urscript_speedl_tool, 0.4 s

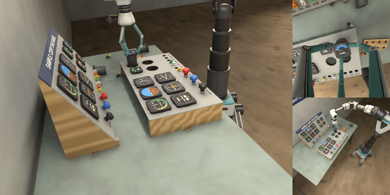R -118 429 1153, 1 100 1, 48 -1 88, 60, tips 0 -37 198, 31 18 199, -31 19 199. Base. Camera 1392, -4 53 85, 100 8 0

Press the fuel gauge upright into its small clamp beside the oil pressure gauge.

speedl(in_tool([0.002, -0.003, 0.110, 0.00, 0.00, 0.00]), a=5)
rq_move(189)
set_thumb([0.000, 0.000, 0.000])
set_index([0.000, 0.000, 0.000])
set_middle([0.000, 0.000, 0.000])
set_base([0.000, 0.000, 0.000])
